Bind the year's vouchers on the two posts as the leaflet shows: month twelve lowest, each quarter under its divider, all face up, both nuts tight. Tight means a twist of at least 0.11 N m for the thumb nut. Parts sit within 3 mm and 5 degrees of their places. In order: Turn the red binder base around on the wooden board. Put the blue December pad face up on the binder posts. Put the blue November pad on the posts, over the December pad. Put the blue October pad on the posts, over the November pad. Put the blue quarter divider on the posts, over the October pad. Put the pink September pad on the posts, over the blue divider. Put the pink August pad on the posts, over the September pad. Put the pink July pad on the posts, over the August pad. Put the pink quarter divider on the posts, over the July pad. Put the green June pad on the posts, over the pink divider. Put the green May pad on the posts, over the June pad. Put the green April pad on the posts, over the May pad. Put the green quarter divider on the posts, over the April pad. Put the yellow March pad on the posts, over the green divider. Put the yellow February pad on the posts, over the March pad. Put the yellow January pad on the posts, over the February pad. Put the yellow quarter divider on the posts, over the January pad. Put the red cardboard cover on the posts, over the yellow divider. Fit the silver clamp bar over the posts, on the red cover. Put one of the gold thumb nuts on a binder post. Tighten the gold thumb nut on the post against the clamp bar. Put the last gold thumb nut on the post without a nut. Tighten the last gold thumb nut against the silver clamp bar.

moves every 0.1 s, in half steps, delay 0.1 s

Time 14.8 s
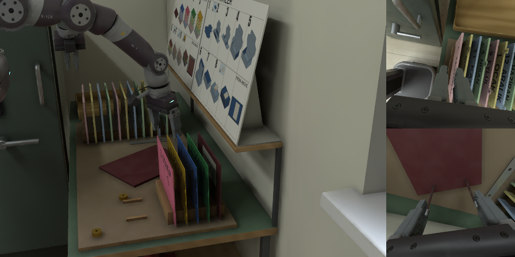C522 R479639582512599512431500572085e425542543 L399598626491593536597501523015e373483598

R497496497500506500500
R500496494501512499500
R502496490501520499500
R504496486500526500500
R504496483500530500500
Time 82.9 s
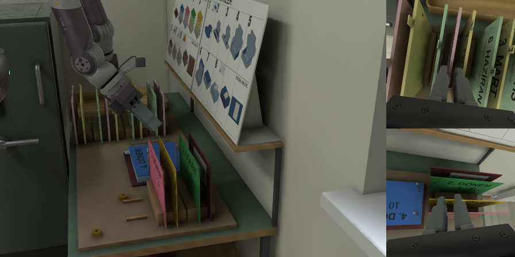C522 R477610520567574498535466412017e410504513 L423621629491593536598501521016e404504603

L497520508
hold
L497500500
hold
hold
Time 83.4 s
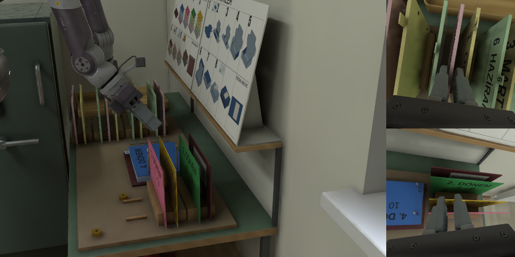C522 R477610520567574498535466412017e410504513 L423625630491593537598501521016e405506604

L500498500500500500485
hold
hold
hold
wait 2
L497494500
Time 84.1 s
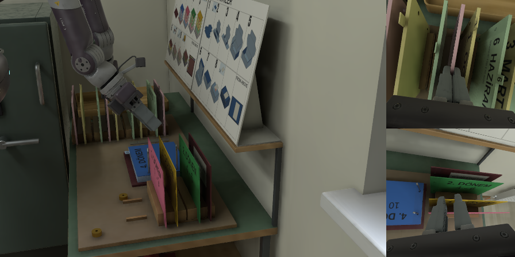C522 R477610520567574498535466412017e410504513 L423625630491593537598501521006e405506604

L497486500
L499472499
L499456496
L501434489
L504416480
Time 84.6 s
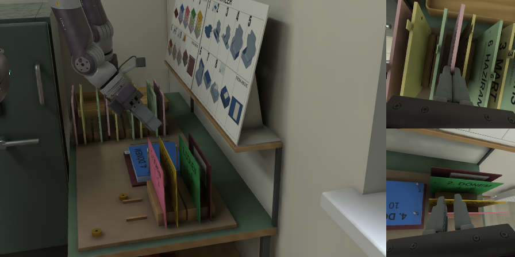C522 R477610520567574498535466413017e410504513 L423615629492593536598500521006e400499603

L504404472
L506394465
L508394458504502502500
L509398457508508503500
L515412457517518504500
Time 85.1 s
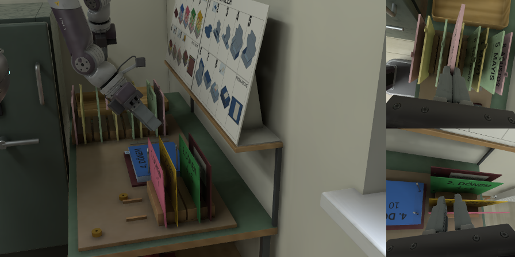C522 R477610520567574498535466412017e410504513 L426586618493591541599501517006e384483594

L519428459528528507500
L522446459538538509500
L525458459545546511500
L526468460549548510500
L527474462549550510500
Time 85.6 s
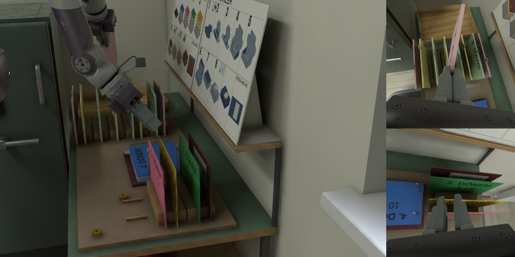C522 R477610520567574498535466412017e410504513 L432574608506571570598508483006e382483580

L529482463548550511500
L527490465548550511500
L527498465549550510500
L527506465550548511500
L527514465549548512500
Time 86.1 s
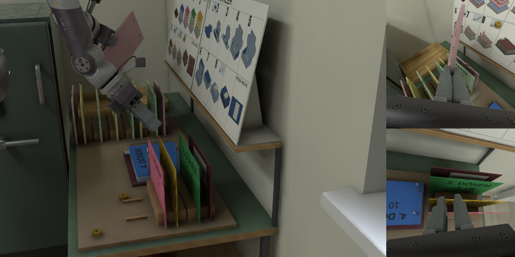C522 R477610520567574498535466412017e410504513 L441572597542532585577538448006e388492565

L526522463548550511500
L525530462548550511500
L523538460548550511500
L522546459548550511500
L521554457550550511500
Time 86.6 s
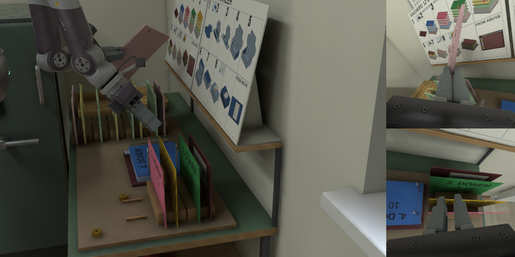C522 R477610520567574498535466412017e410504513 L449582586577503564545570444006e397510553

L518564457550550511500
L516572456548548511500
L517582453548548511500
Re499500499 L512592451549550512500e547616519
L510604451549550512500
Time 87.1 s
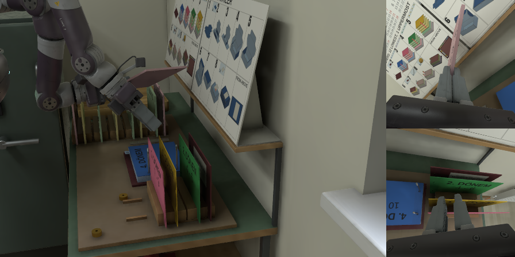C522 R477610520567574498535466412017e410504513 L453602573596491526517592466006e408540552

L510610451546548512500
L505604455542544511500
L503590462535538509500
L501566475525526507500
L499540484515516505500
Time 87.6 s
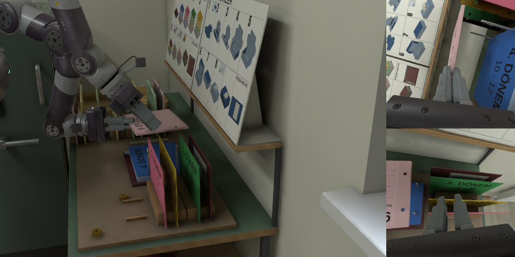C522 R477610520567574498535466412017e410504513 L456629561599498486502600498006e413563563

L499518493507508502500
hold
L498500504
hold
hold
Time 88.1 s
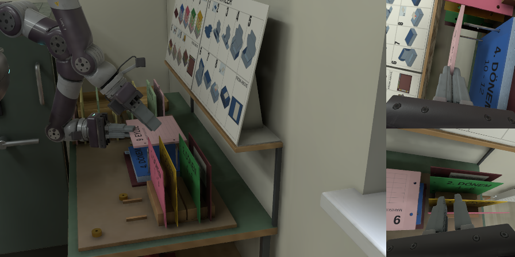C522 R477610520567574498535466412017e410504513 L456630561599499484501600500006e413565565

L500500500501498499500
L503504500
L504506499
L504506499
L501508499500500500500
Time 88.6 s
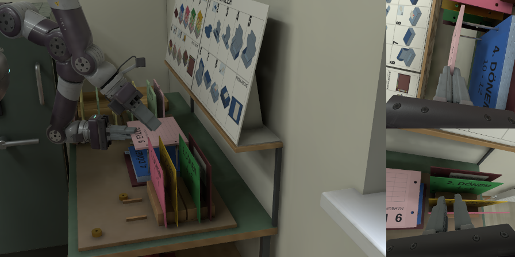C522 R477610520567574498535466412017e410504513 L457632560599499484502600500006e413566565

L497510500
L496510501
L499506501
L499502501
hold
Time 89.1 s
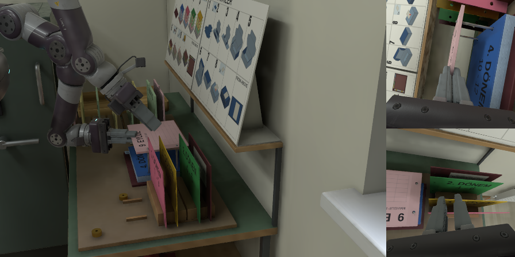C522 R477610520567574498535466412017e410504513 L457634560599499484501600501006e412568565

hold
hold
L497502500
L497510500501500499500
L497522500504500502500
L499530501507500505500
